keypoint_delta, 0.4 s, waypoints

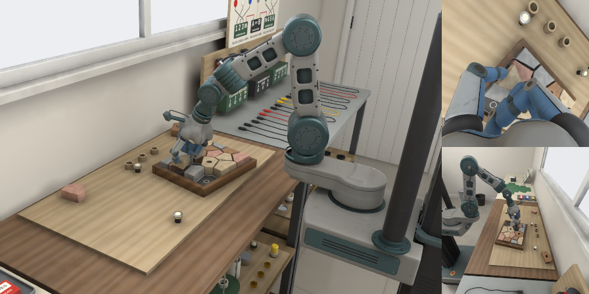R -79 623 1256, -30 92 24, 62 0 78, 43, tips 0 -33 157, -23 0 97, 0 29 158, 15 0 130. Base. Camera 719, 3 42 91, 100 -6 0

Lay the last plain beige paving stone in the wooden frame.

R499504499508498514490498490t500511496i499500502m500480492r503500497 B500500500
